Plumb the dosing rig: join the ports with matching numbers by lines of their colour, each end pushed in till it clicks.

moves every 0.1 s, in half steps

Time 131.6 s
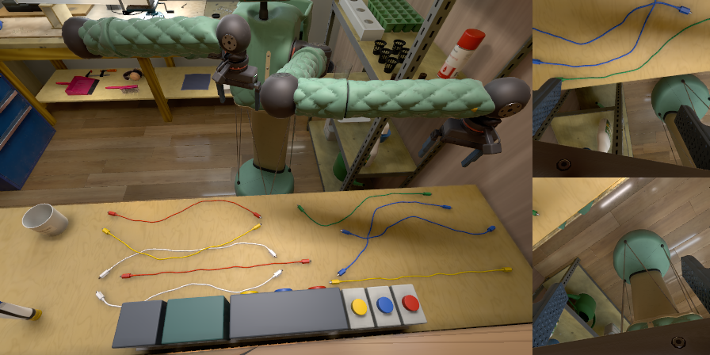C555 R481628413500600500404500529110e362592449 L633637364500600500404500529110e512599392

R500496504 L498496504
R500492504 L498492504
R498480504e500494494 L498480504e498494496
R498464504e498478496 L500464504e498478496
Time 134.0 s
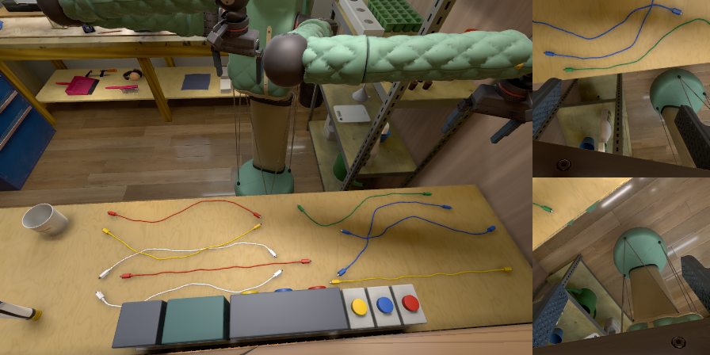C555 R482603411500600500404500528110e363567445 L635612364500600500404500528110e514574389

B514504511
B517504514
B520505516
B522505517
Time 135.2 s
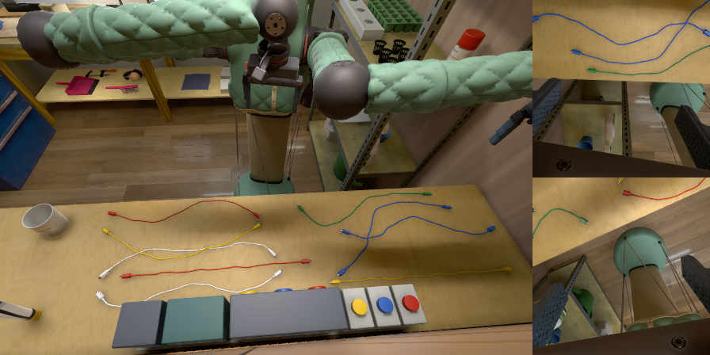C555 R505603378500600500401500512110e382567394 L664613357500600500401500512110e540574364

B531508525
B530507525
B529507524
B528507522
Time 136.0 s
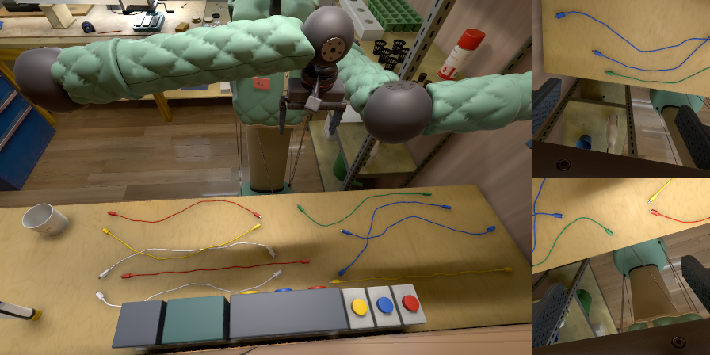C555 R528603356500600500400500499110e402566357 L688612356500600500400500499110e563574347

B518504515
B515504512
B513504510
B510503508
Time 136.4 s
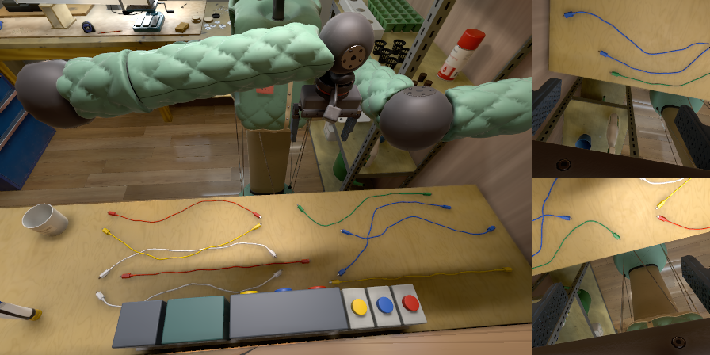C555 R533603351500600500400500495110e409566346 L694612356500600500400500496110e570574342

B507501506
B504501504
hold
hold
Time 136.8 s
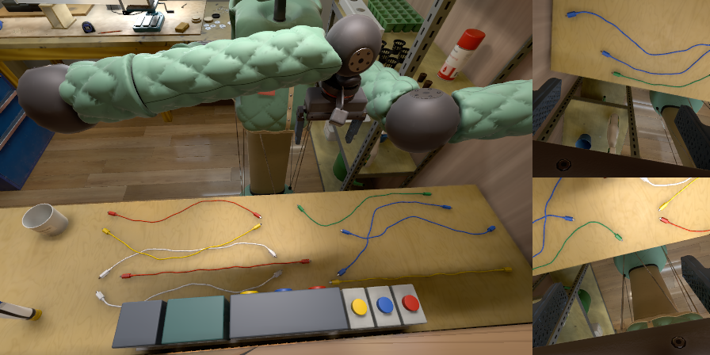C555 R535603350500600500400500494110e411566343 L695612357500600500400500495110e572574341

hold
hold
hold
R470510491496512500460 L504484540509498488460
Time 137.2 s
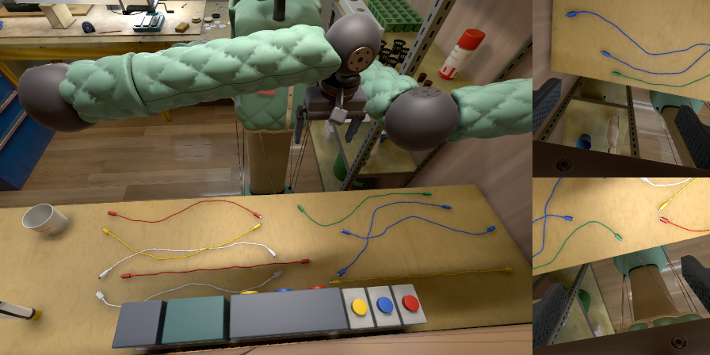C555 R535603350500600500400500495110e411567343 L695612357500600501400500495110e573574341

R443522481494524500460 L510468583517496477460
R421530476492530500460 L509454611523494471460
R415530476492530500460e425524520 L504448616525494469460e487544487
R415532474492528502460e427524523 L500444618529494469460e487546487
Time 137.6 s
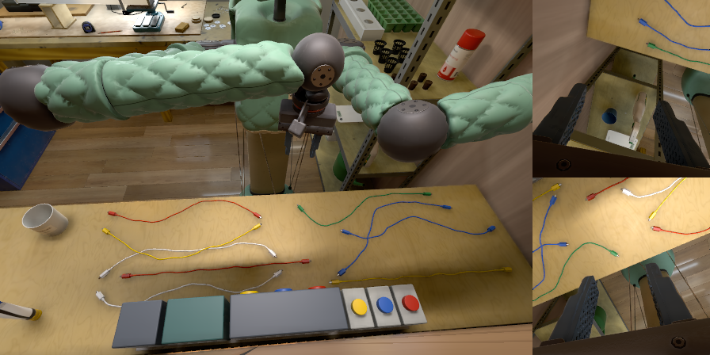C555 R520610344499600495401500515036e397570347 L698604378520597517403521492055e570579339

R419532472494524502477e431528523 L495440616529492471472e485548487
R423534470494522502500e433532523 L489440614531492473500e485554487
R423532470494524502500 L483436613533490474500e483556487
R425532472494524502500 L473432607533490476500
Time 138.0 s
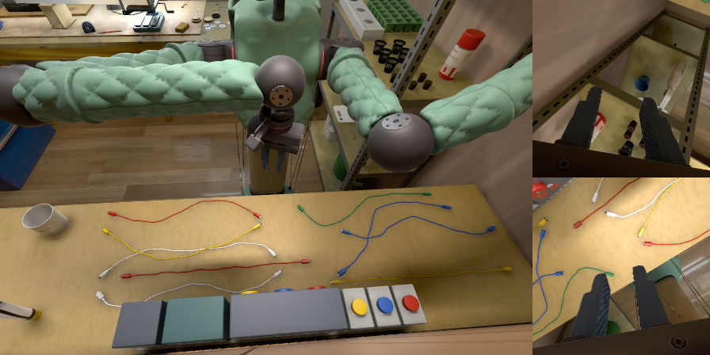C555 R504617338497600491405500532024e383574354 L695592400535586538409540494037e568586337

R423532474494524502500 L463428606533490476500
R423530474494524504500 L451426602535488478500
R425530474494522504500e449526528 L444426593535486480500
R425530474494522504500 L436424585535484480500
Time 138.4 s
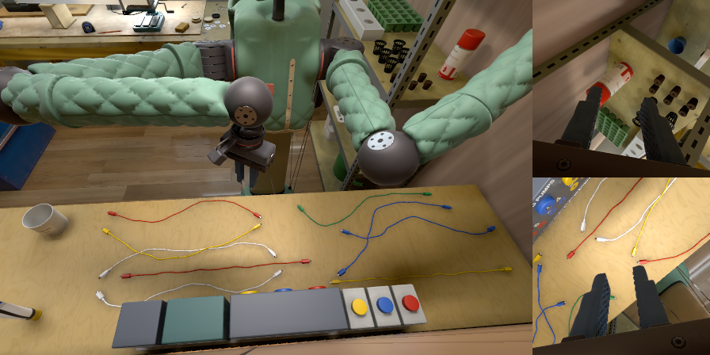C555 R488624332493599488412500547024e370579360 L685577420543568559416555497037e566596336

R427530475494522504500 L430426577535484480500
R427530475494524504500 L423428566535484482500e480584493
R429530475494524504500 L415430556535482484500e482588495
R429530475494522504500 L408430546535478482500e484598493
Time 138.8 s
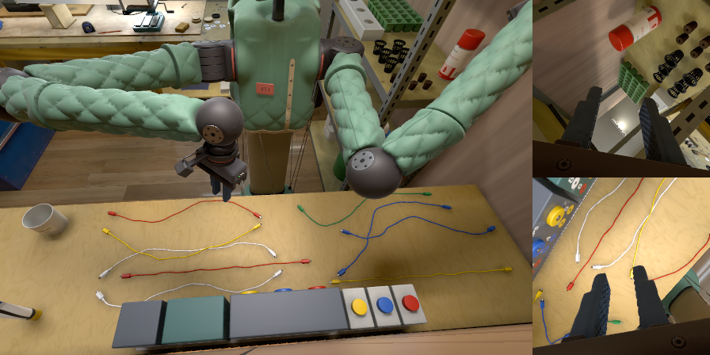C555 R474630327490598486419500559024e359585368 L671565431544550575423564502037e563608334

R431528475496520504500 L404436534533476482500
R431528475496522506500 L399440523531476481500
R431528477496522506500e469524527 L395444513529474481500
R433528477494522506500e471520527 L392448501527474479500
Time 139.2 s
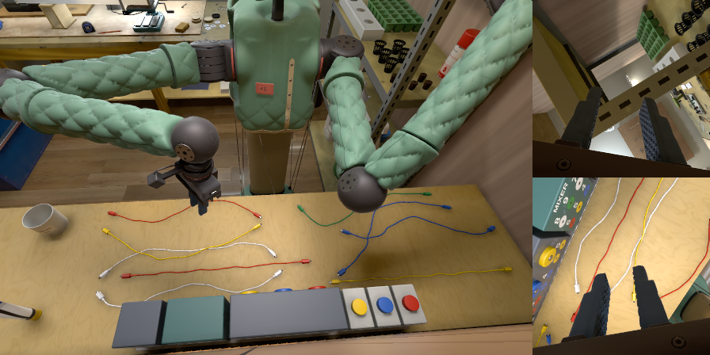C555 R460637322484598485429500571024e351589375 L650553435536527590432573505037e563626334

R435526477494522504500e475520525 L390456493523472479500
R433526477496522504500 L387464485521472477500
R431526477498520506500 L383468478521470477500e523612521
R433528477496520506500 L383474474519470475500e529606523
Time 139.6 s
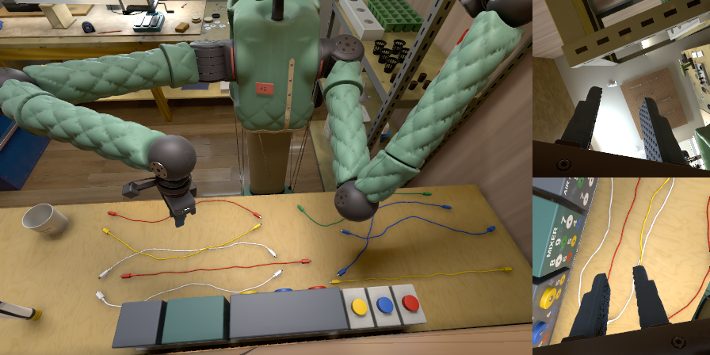C555 R443644316478596485442499582024e344593382 L623544431519506598445583505037e566645337

R435526477496520506500 L383480472515470475500e535596524
R435526477496520506500 L381486470513468473500e545590526
R435524477498520506500 L383490470511468473500e549578526
R437526479498520504500 L383494472511468473500e553570527
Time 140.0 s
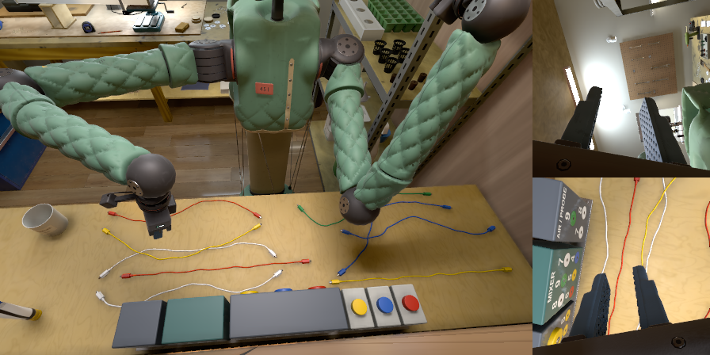C555 R429650310473595487455499589024e340597387 L599542425498496600461592503037e574660341

R437524479498520504500 L381498472509468472500e555558525
R435524479498520506500 L381500472507468472500e561548523
R435524479498518506500 L379504472505468472500e563538521
R435524479498518506500 L379510470505468472500e561530519
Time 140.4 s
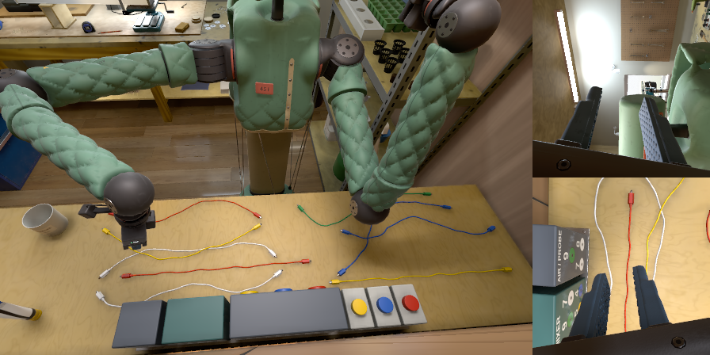C555 R415656305468594490467499594024e336600392 L574543419477493597479598502037e586668344

R437522479496518506500 L381512470505468472500e559520517
R437524479498520506500 L383516470503466472500e561512515
R439522479498518506500 L385520469501466474500e563502515
R437522481498518506500 L383526466499466474500e558496511
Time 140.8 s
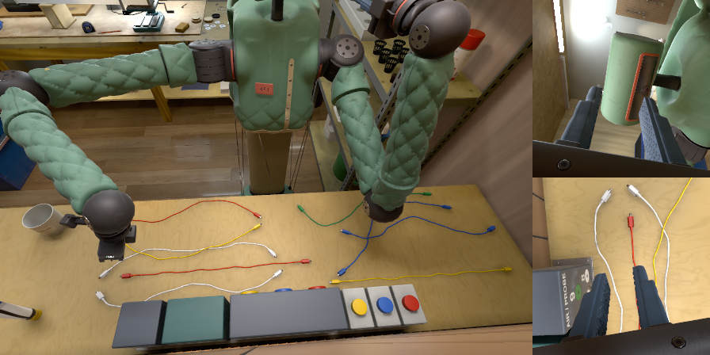C555 R402661301463593493480500598024e334603395 L550546412455498589497600501037e598668346

R439520481498518506500 L383530466499466472500e556486509
R439522481500518504500 L385534467497466472500e552480506
R437522481500518504500 L386538465495466474500e550472504
R437522481500518506500 L388544463491466474500e544468500
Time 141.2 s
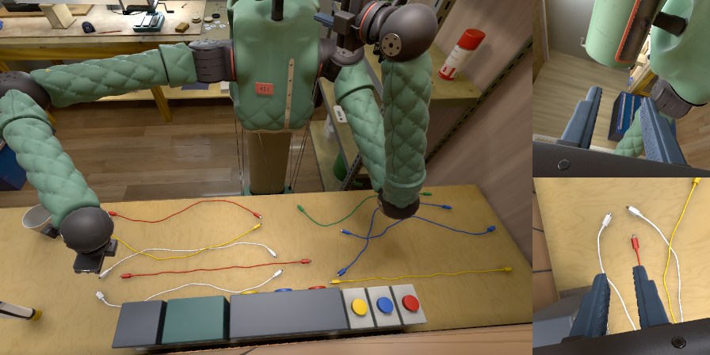C555 R389667296460592498493500600024e332605397 L526554405438509578515599501037e607663347

R439522483498516506500 L390550463489466473500e538462498
R441520483498516506500 L396554463487466475500e532460498
R439520487500516506500 L400560461487468475500
R443520487500516504500 L404568461483470475500
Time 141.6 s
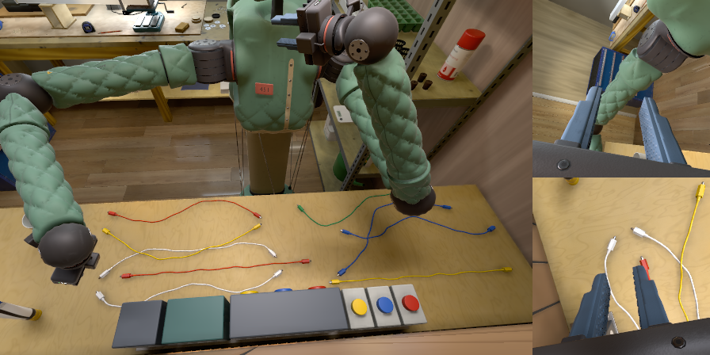C555 R377671293457590502503500600024e332607398 L507564398427525564531595498037e614654346

R442520489500516504500 L410574460481470473500
R444522489500516506500 L418580462477474473500e510456492
R446524489500516506500 L424586462475476473500e500464490
R452528490500514504500 L434592463473480473500
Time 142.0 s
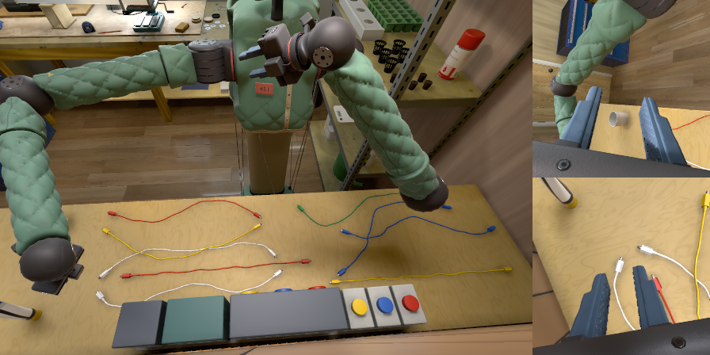C555 R364677290455589508516500599024e331609398 L487583389424549543550586490037e616644344

R454534492500514504500 L444600461473482471500
R460534492500512504500 L454604462471488471500
R464534492500512504500 L462608462471492469500
R468536494500512504500e517508471 L472610461471496469500e482484493
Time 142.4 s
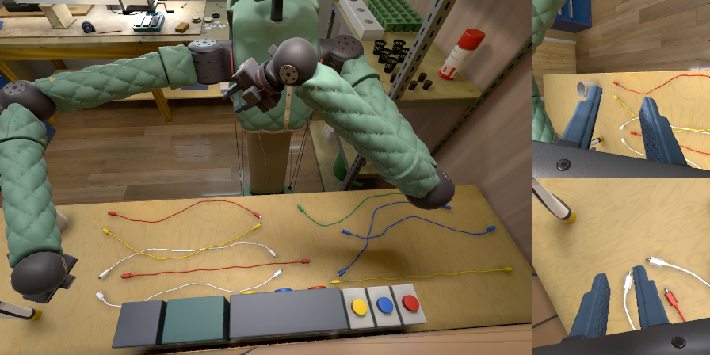C555 R355685288453588512525500597024e332612397 L477605380434571527568571480037e615636342

R472538497500514504500 L480610459471498469500e482492493
R478540497500514504500 L488610459473502469500
R486542497502514504500 L494612456474506467500
R494542500502514504500 L502608454475510469500
